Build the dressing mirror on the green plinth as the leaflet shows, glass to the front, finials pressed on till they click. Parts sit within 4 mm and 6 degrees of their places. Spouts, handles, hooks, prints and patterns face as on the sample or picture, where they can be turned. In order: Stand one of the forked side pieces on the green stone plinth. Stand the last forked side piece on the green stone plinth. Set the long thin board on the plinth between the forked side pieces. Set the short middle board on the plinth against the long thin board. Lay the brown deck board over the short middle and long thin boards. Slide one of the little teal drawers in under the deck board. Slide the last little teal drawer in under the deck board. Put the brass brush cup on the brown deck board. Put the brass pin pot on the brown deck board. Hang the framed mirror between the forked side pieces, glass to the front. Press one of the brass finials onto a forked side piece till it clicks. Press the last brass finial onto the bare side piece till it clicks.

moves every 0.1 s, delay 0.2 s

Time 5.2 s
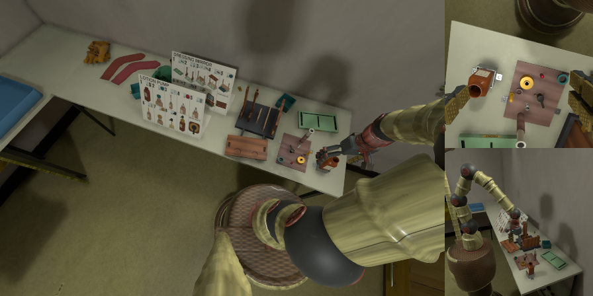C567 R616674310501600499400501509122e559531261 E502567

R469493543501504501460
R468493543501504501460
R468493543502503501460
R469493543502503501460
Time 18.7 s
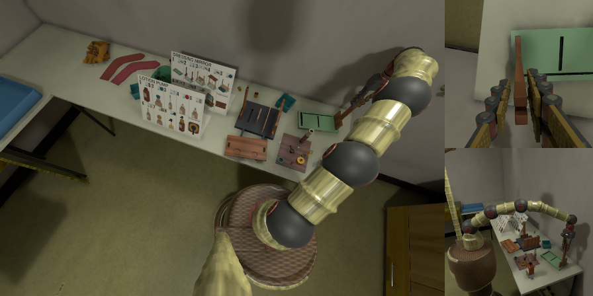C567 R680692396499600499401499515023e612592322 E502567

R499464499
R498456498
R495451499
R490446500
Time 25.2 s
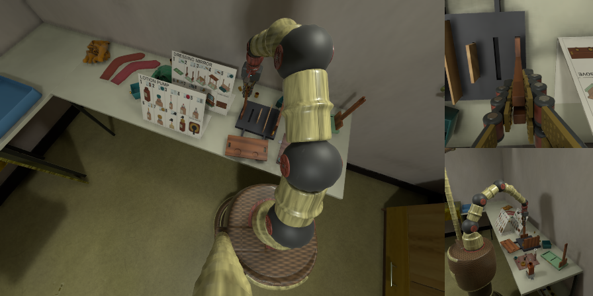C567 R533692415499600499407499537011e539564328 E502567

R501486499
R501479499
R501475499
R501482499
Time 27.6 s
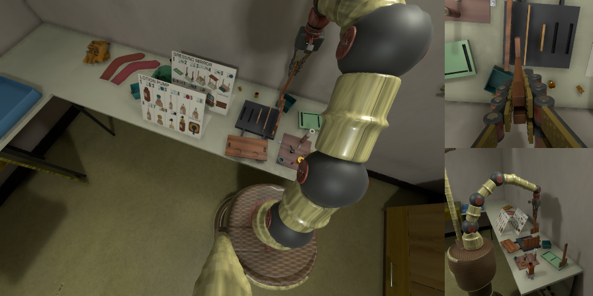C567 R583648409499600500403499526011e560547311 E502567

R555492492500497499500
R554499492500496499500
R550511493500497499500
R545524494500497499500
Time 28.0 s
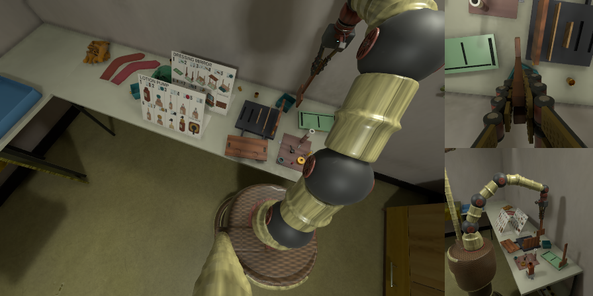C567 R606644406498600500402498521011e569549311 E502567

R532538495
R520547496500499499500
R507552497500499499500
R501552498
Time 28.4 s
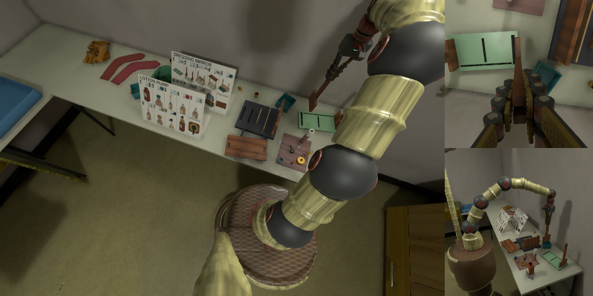C567 R625654404498600500401499517011e579556314 E502567

R498544498
R498531499
R498515499
hold
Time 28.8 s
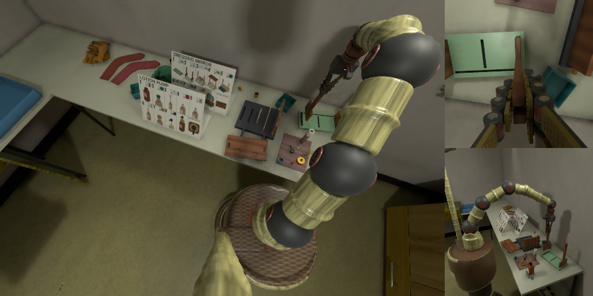C567 R628676403499600499401499516011e582563319 E502567

hold
hold
hold
hold
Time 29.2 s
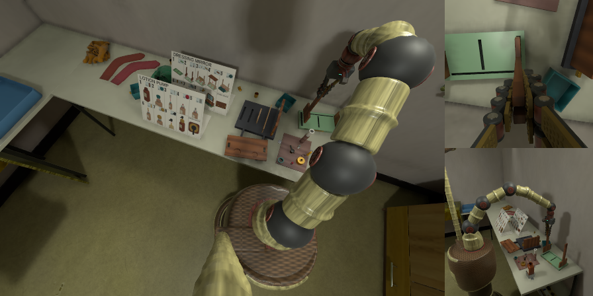C567 R627680404499600500401499516011e583565320 E502567

R498498499
R497498499
hold
R498497498
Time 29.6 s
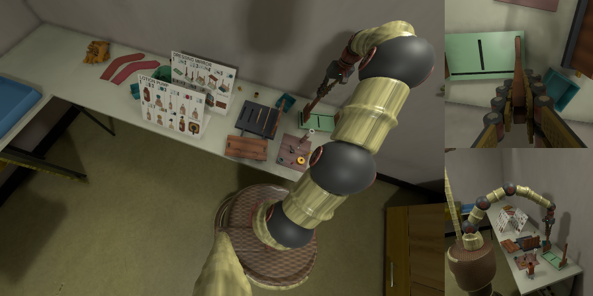C567 R627680404499600499401499516011e583565320 E502567

hold
hold
R499504499
R499509499
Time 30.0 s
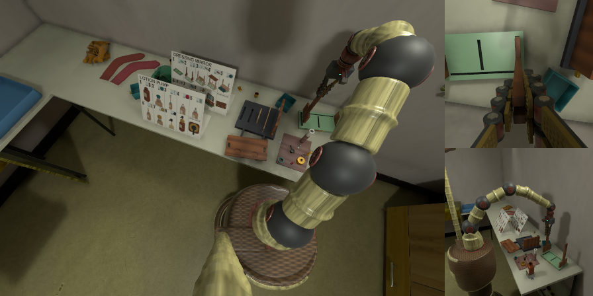C567 R627680404499600499401499516011e583564320 E502567

R499512499
R499510499
R498508499
R498506498
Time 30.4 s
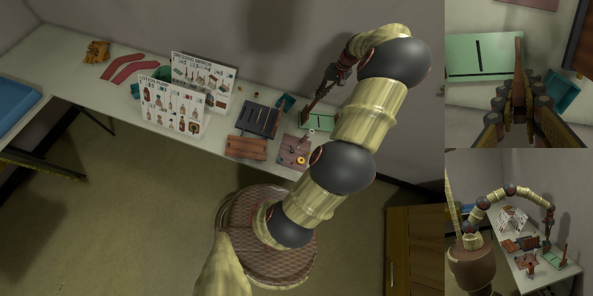C567 R627684404499600499401499516011e583566321 E502567

R499505498
R499505499
R499505499
R499504499
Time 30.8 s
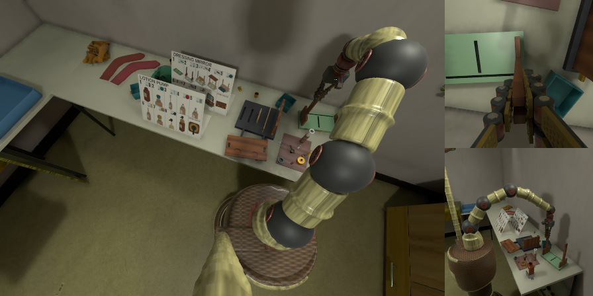C567 R627687404499600499401499516011e584568322 E502567

R499503499
R499502499
R498501498
hold
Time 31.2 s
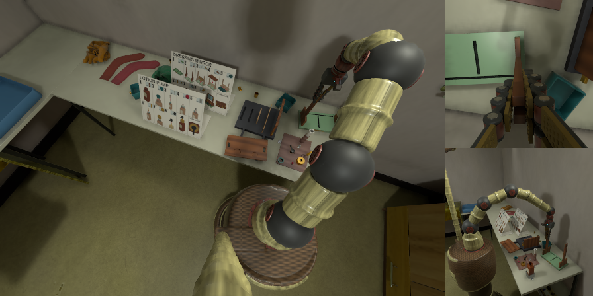C567 R627690404499600499401499516011e584569323 E502567

hold
R499499499
R499499499500500500512
hold
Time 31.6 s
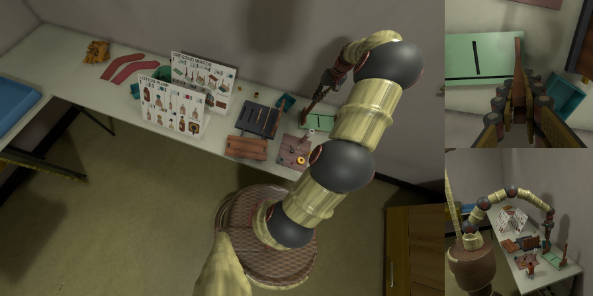C567 R627691404500600500401500516011e584569323 E502567

hold
hold
hold
hold
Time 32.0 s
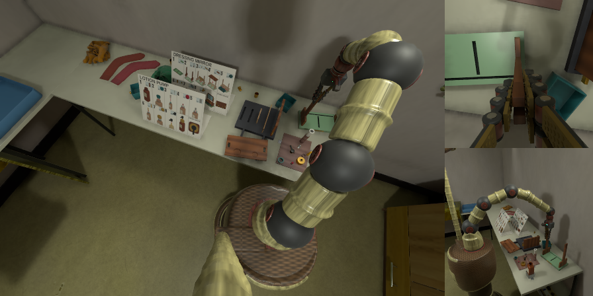C567 R627691404499600499401500516015e584569323 E502567

R499496499
R499486499
R499474499
R499462499
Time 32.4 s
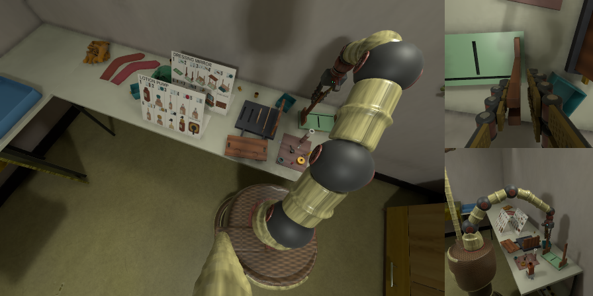C567 R627691404499600499401500516023e584569323 E502567

R498457498
R495452498
R489453497500501500500
R474463494500503500500
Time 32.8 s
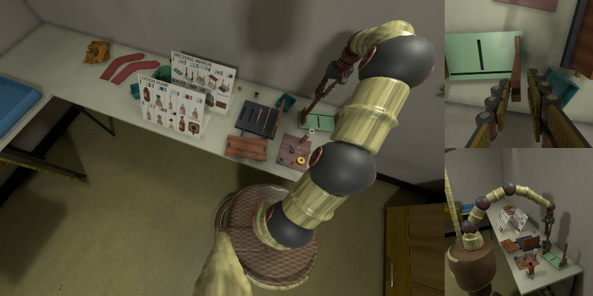C567 R627678404500600500401500516023e582563319 E502567

R460478491499504500500
R451496489499504500500
R449510489500505501500
R451519489500505501500
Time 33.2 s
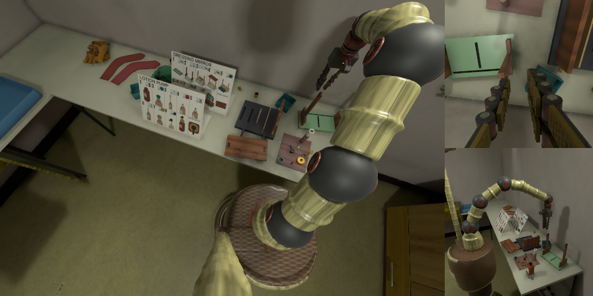C567 R617663402500600500402500519023e575554313 E502567

R453521490500505501500
R453522490500504500500
R453522489500504500500
R455525489500504501500
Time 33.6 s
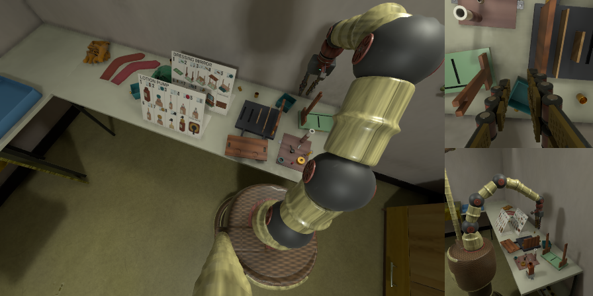C567 R597670398499600500404500526023e566551310 E502567

R458529490500504501500
R462535491500504501500
R467539493500503501500
R474543494500503501500
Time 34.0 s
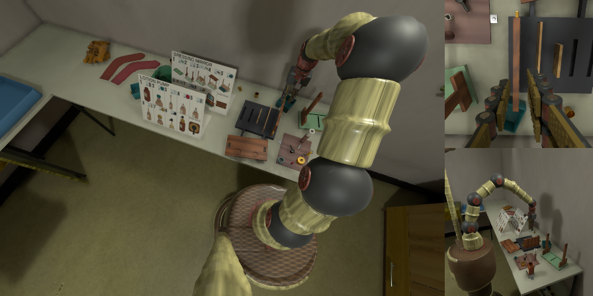C567 R578681394500600500405500532023e559551311 E502567

R480546495
R488549495
R493548496501501500500
R498539498
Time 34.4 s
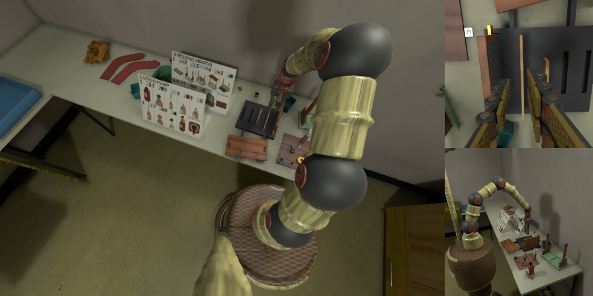C567 R566700392499600499407499536023e556558318 E502567

R500528499
R501514499
hold
hold
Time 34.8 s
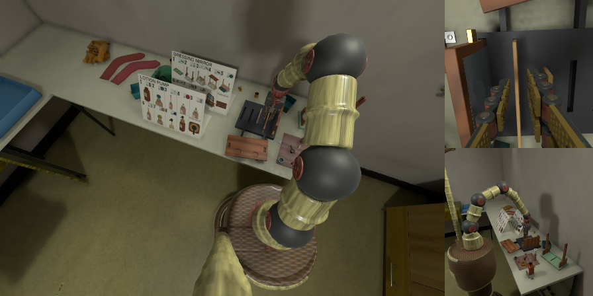C567 R564716391499600499407500537023e555567325 E502567

hold
hold
hold
R501499499
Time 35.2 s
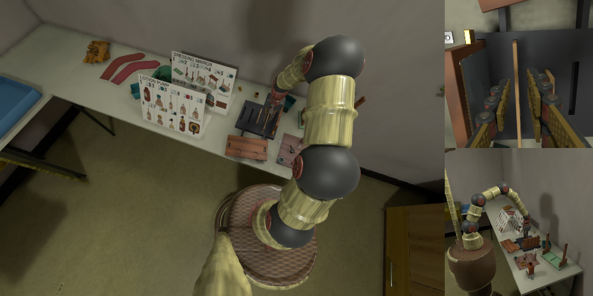C567 R564718391499600500407499537023e556568326 E502567

R502499499
hold
R501498499
hold
